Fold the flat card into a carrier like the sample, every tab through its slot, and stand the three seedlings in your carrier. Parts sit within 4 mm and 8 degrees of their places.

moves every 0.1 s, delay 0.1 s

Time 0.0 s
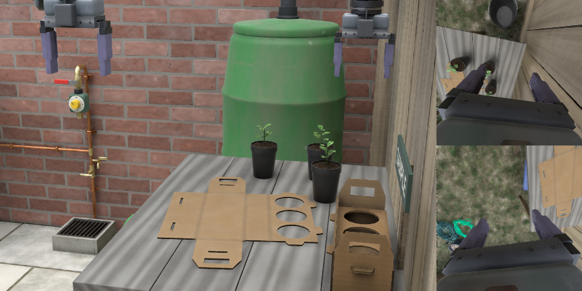C516 R436545516500600500598500479094e404510598 L578555570500600500598500479094e594413585

hold
R500497500 L500497500
R500490500e500491500 L500490500e500490500
R500482500e500482500 L500482500e500482500
R501477499e500478500 L500477500e500477500
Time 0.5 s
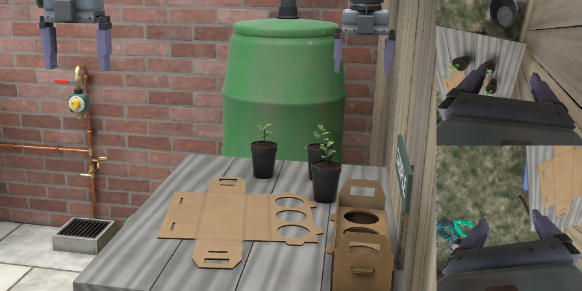C516 R436541516500600500598500479094e404508598 L577552570500600500598500479094e594411585

R500476500e500479499 L500476500e499476500
R500477500e500479499 L500477500e499477500
R500483500e500480501 L500483500e501483500
R500492500e500485502 L500492500e502492500
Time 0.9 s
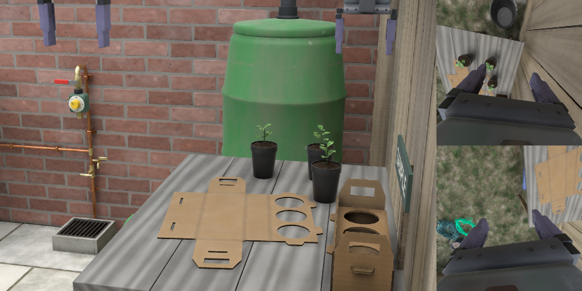C516 R436531516500600500598500479094e404499598 L578541570500600500598500479094e593400585

hold
hold
hold
R500499500
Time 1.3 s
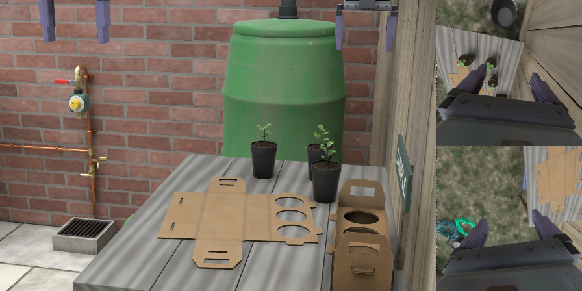C516 R436530516500600500598500479094e405495598 L578540570500600500598500479094e594398585

hold
hold
Re495499497
hold
Re493498494
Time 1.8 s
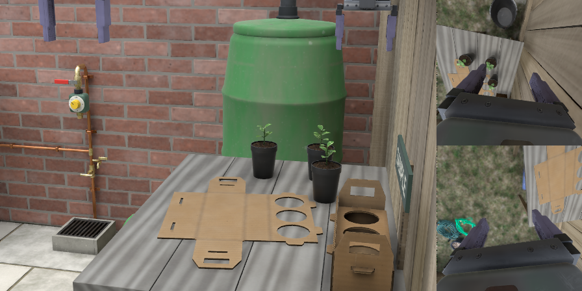C516 R436530516500600500598500479094e404495598 L578540570500600500598500479094e594398585

hold
Re494498494
hold
hold
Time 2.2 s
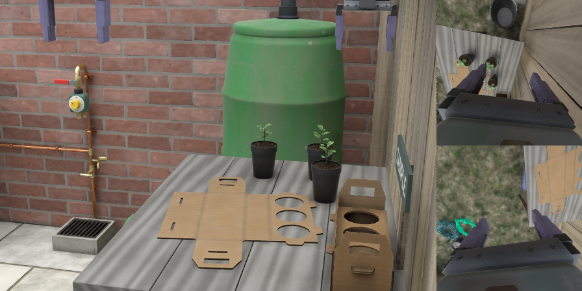C516 R436530516500600500598500479094e401494596 L578540570500600500598500479094e594398585

hold
B500500501
B501499505
B503497510
B505495515
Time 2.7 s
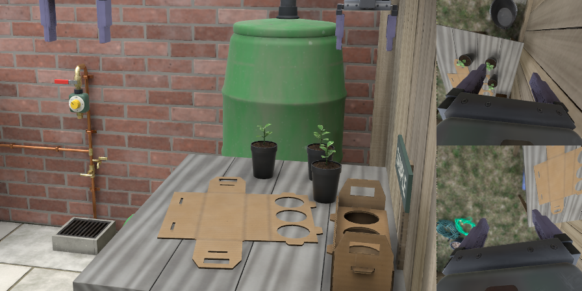C516 R437530515500600500598500480094e401494595 L578540571500600500598500480094e594398585

B507494520
B509493526
B510492531
B511490536
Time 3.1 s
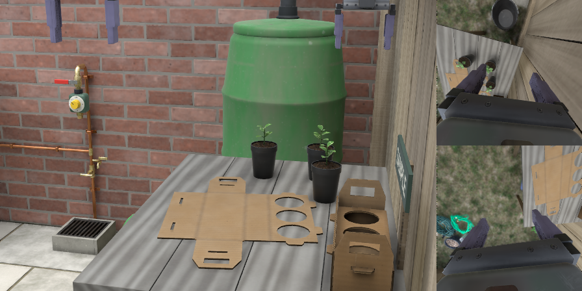C516 R441530512500600500599500487094e400494589 L578540577500600500599500487094e593398591

B513489540
B515488545
B516487549
B517486553
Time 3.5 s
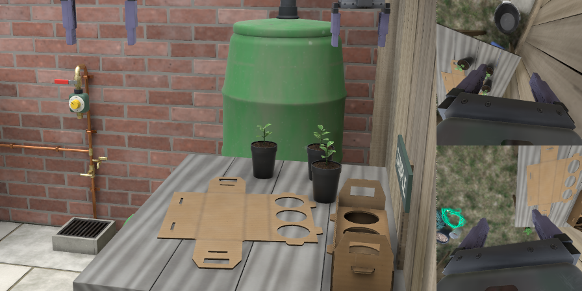C516 R451530506500600500600500500094e400494578 L578540588500600500600500500094e591398604

B518485557
B520484561
B521483565
B522482568
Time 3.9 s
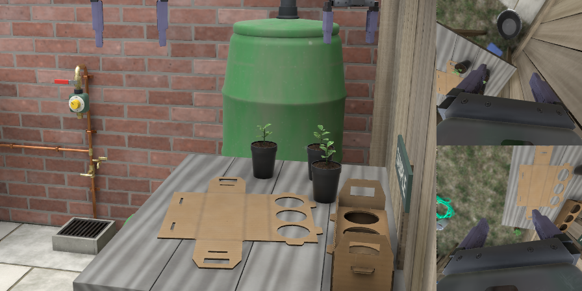C516 R465530500500600500598500518094e402494562 L575540604500600500598500518094e586398621

B524481571
B525481573
B525481576
B526480579
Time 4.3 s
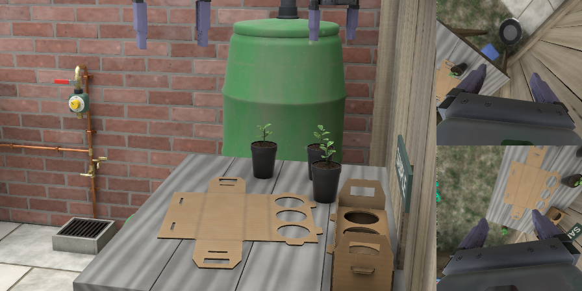C516 R483530496500600500592500539094e408494543 L568540621500600500592500539094e575398640

B527479580
B527479582
B527479583
B528478584
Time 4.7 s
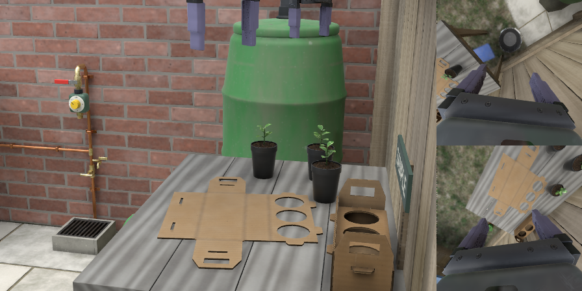C516 R505530497500600500580500561094e420494524 L556540639500600500580500561094e558398659

B528478584
B528478585
B529478586
B528478584
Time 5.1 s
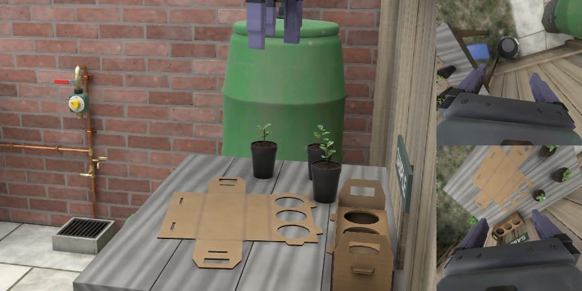C516 R526530503500600500561500579094e437494507 L538540654500600500561500579094e535398674

B528479583
B528479583
B527479582
B526479580
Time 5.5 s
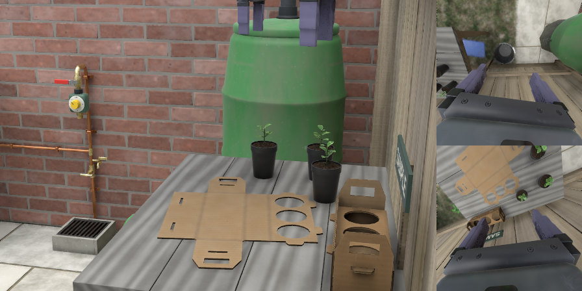C516 R545530514500600500539500592094e458494496 L519540664500600500539500592094e510398682

B526480578
B525481575
B524481573
B523482571
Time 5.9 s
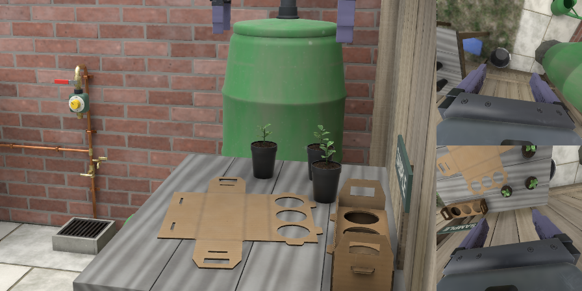C516 R559530529500600500516500599094e479494490 L498540668500600500516500599094e485398683

B522482567
B521483563
B520484560
B518485556
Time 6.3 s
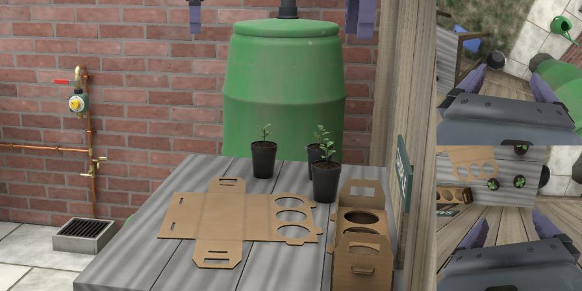C516 R569530544500600500496500600094e498494490 L480540667500600500496500600094e464398680

B517486552
B516487548
B514489544
B512490539
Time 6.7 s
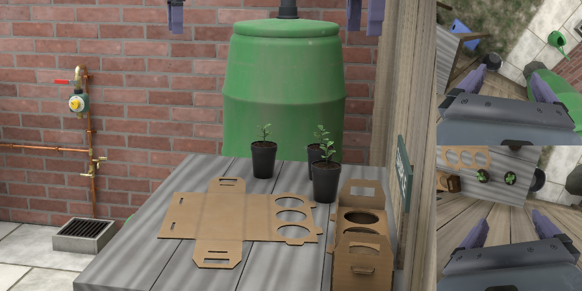C516 R574530556500600500480500598094e513494492 L467540664500600500480500598094e449398674

B511491534
B509492529
B508493525
B506494520
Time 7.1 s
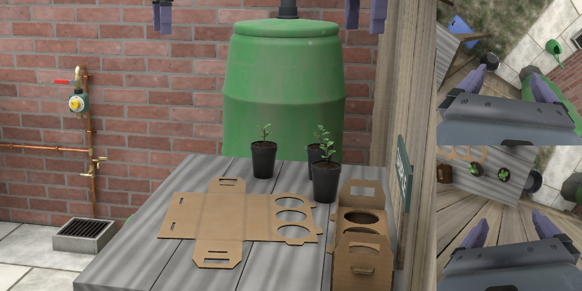C516 R575530565500600500470500595094e523494495 L459540662500600500470500595094e439398669

B504496514
B503498508
B501499504
hold
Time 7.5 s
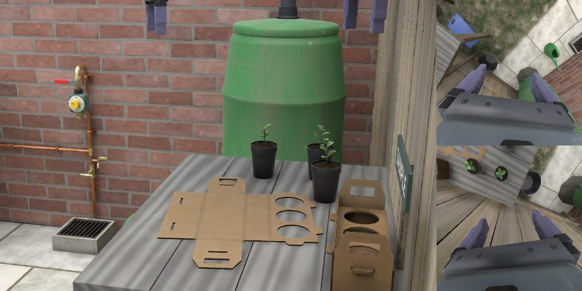C516 R576530568500600500467500594094e527494497 L456540660500600500467500594094e435398666

hold
hold
hold
hold
R495505495500501500490 L503504486498505499464
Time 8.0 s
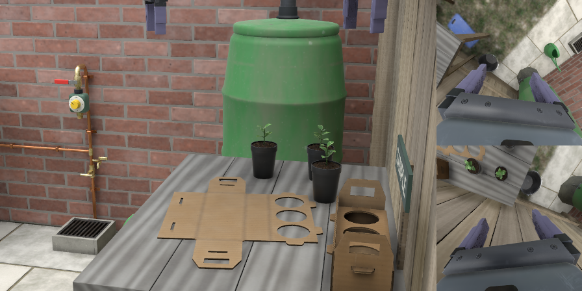C516 R576530568500600500467500594094e527494497 L455540660500600500466500594094e434398666

R490510490 L507508470496510498500
R485515484499502500500 L510513454494515498500
R483518483499503500500 L513515446493519497500
R481520481499504500500 L514516441492521495500
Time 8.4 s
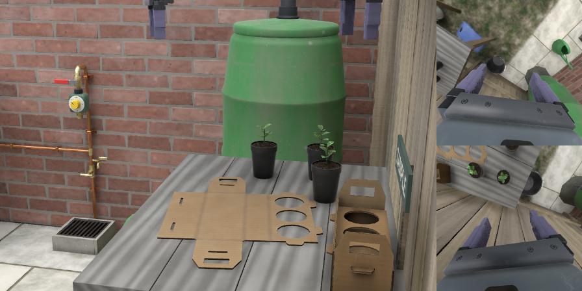C516 R572534564500600500468500595084e524496492 L458544649502600494480506598090e434403667

R480520480499504500500 L513515439492521495500
R481520480499503500500 L513515440492520494500
R481520480499503500500 L514516440492520493500
R481520481499503500500 L514516441493520493500
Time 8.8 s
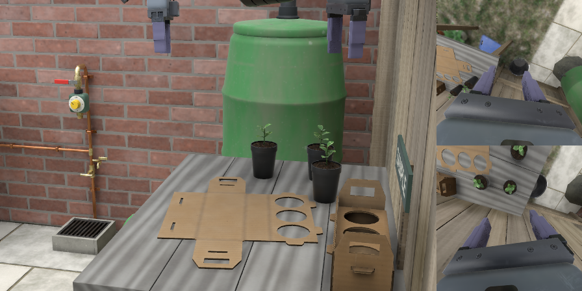C516 R564543556500600498474502596084e517500482 L464551622506598481512518598058e432419668

R481520481499503500500 L514515441493520492500
R481520481499503500500 L513515441493520491500
R481520481499504500500 L513515441493520491500
R481520480499504500500 L513515441494519490500
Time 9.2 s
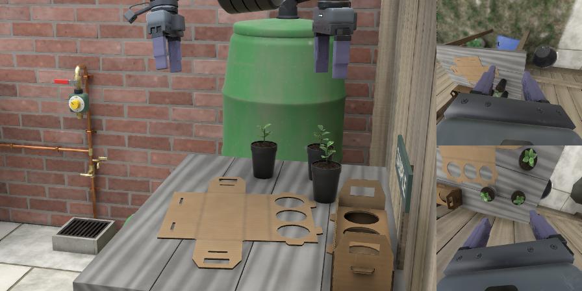C516 R555552547500600497478503598084e511502473 L470558596510594468544525586058e429441664

R481519481499503500500 L514515441494519489500
R481520481499503500500 L513515441494519489500
R481520480499503499500 L514514441494518488500
R481519480499503499500 L513514441494518488500
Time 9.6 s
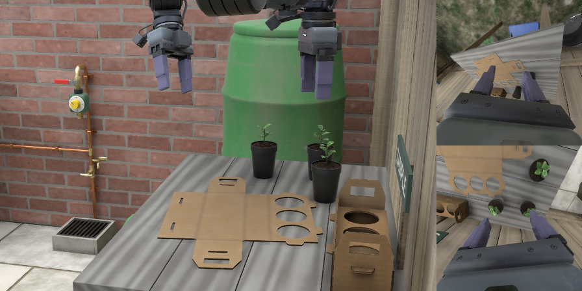C516 R547560539500600495484505599084e503503465 L476564569513589456571523567058e429462654

R481520480499503500500 L513515441495517487500
R481520482499504500500 L514515442495517486500e514537468
R481519482 L512514443495517486500
R486515485500502500500 L511511454496513488500
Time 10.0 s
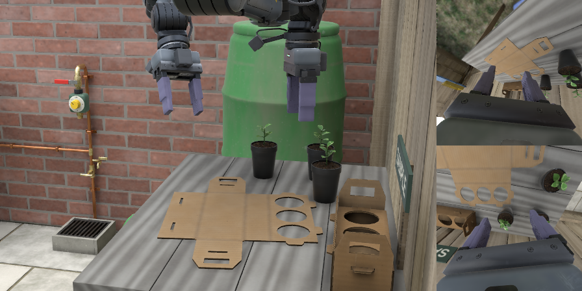C516 R538569530500600494489506599084e496502458 L482571543517582445589511544058e433480640

R490511489500502500500 L507507467497509492500
R494506495 L503504483499505496500
R497502498 L503502494500502498500
hold
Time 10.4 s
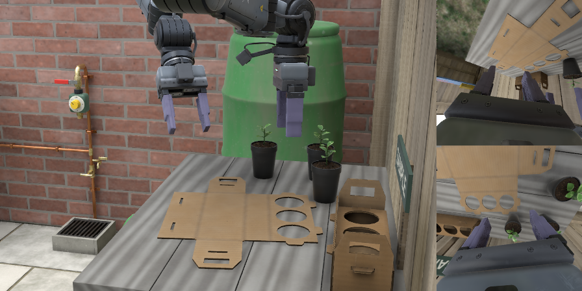C516 R533574525501600493491507599084e490501455 L486575528518577439596501529058e438488631

R500500500 L500500500
hold
hold
R500509496500502500460
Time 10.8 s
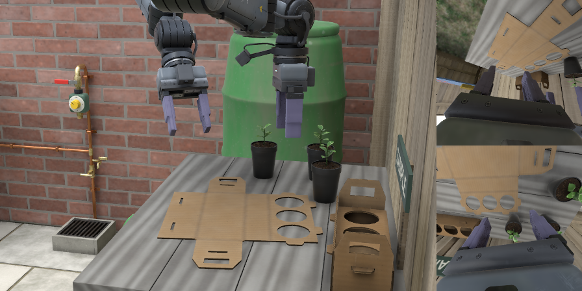C516 R533574525501600493491507599084e490501454 L486575527519577439596500529058e438489630

R501519491501504500500
R501526486502504500500
R501531483502503500500
R501534481502503499500
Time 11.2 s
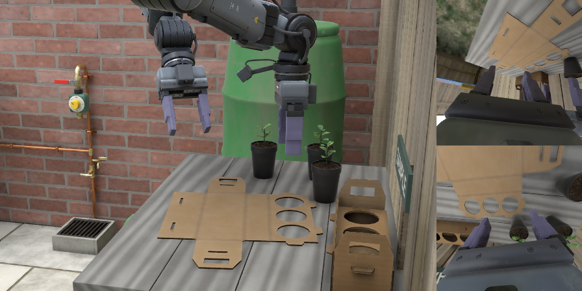C516 R534583520500600495496505600084e482501458 L486575527518577439596500529058e438489630

R502534482502504499500
R501535485502504500500
R501535489502504500500
R501530494502504499500
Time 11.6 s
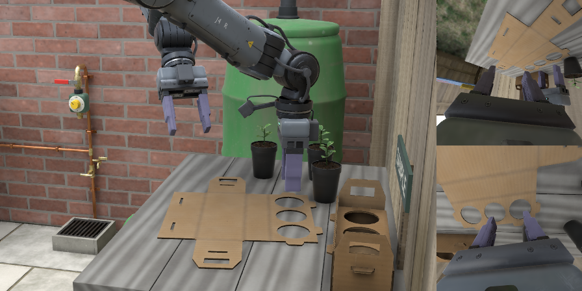C516 R534599513499600498502502600051e474499465 L486575527519577439596500529058e438489630

R500524497501503499500
R500516499501502500500
R500510500
hold
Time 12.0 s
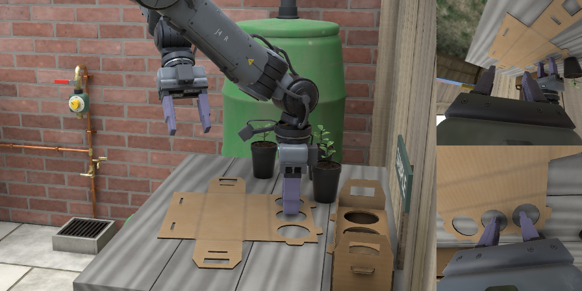C516 R534609512500600500506500600044e475500470 L486575527519577439596500529058e438489630

R500501501
R500500500500500500470
hold
hold
hold
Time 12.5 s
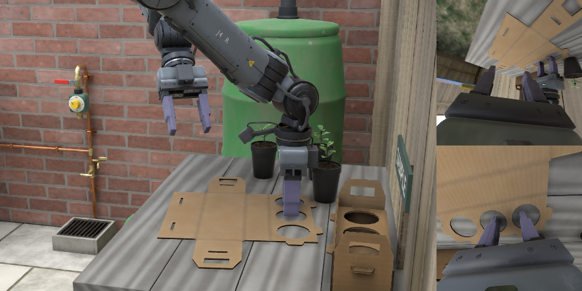C516 R534609512500600500506500600044e475500471 L486575527519577439596500529058e438489630

hold
hold
R499500500500499500500
R497500502500496500496
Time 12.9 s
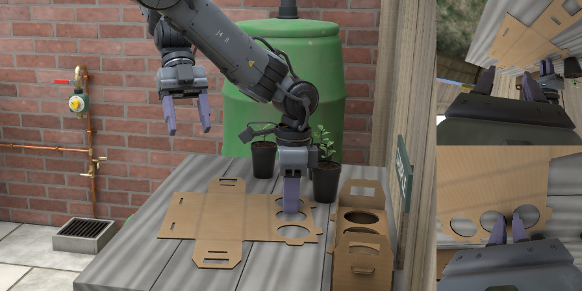C516 R534609512500600500506500600017e475500471 L486575527519577439596500529058e438489630

R493500503500493500500
R490500505500491500500
R487500506500491500500
R487500506500491500500
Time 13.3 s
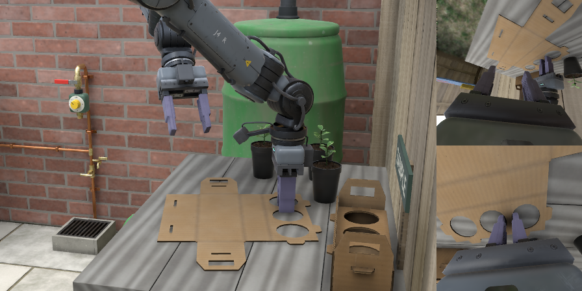C516 R531609513500600500496500600017e475500469 L486575527519577439596500529058e438489630

R487500506500491500500
R487500507500491500500
R487500507500491500500
R489500505500491500500
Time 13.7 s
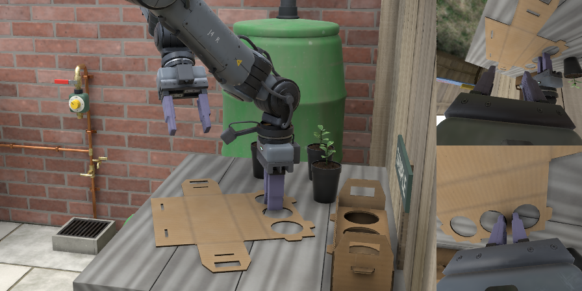C516 R526609516500600500482500598017e474499467 L486575527519577439596500529058e438489630

R492500503500491500517
R496500502
hold
hold
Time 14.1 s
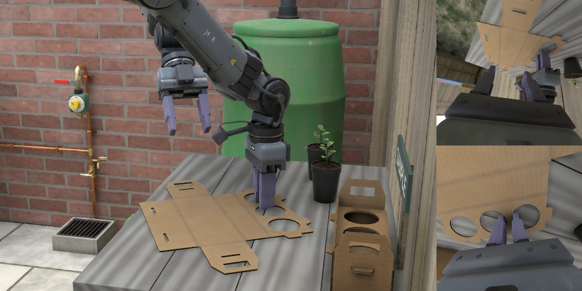C516 R522609518500600500471500596017e474499465 L486575527519577439596500529058e438489630

hold
hold
R500499500
R500492500
R501485501500500500540
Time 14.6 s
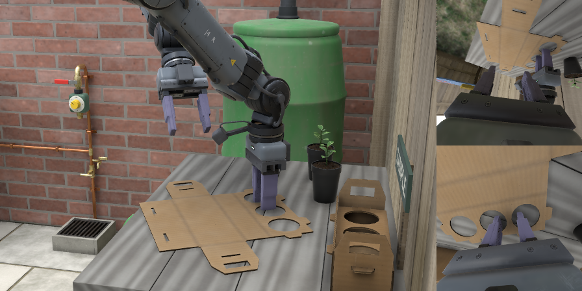C516 R522609518500600500472500596034e474499465 L486575527519577439596500529058e438489630

R508480505499503500540
R516476509497507500540
R519474513497509500540
R518476512497509500540
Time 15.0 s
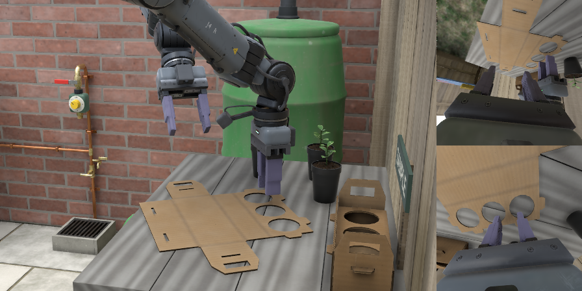C516 R525601520501600498476502597040e474499463 L486575527519577439596500529058e438489630

R515480510497509499530
R512484507497508499500
R507490504498505500500
R504496502499502500500
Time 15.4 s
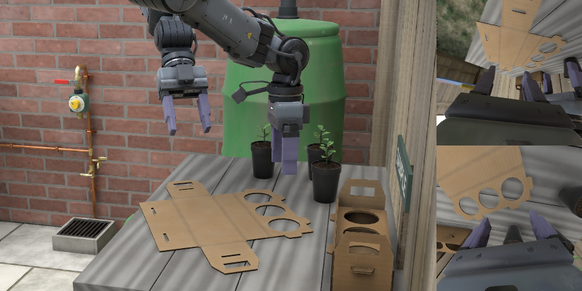C516 R532591524501600494490506599084e481501465 L486575527519577439596500529058e438489630

hold
R500500500
hold
hold
R500504500 L500513500
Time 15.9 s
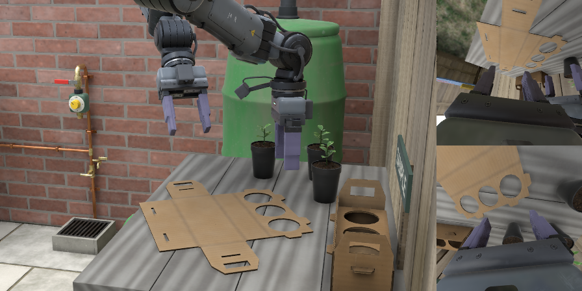C516 R533590525501600493491507599084e482501465 L486575527519577439596500529058e438489630

R500509500 L500527499
R500513499 L501536498
R500515499 L501540498
R500516500500501500500 L500542499
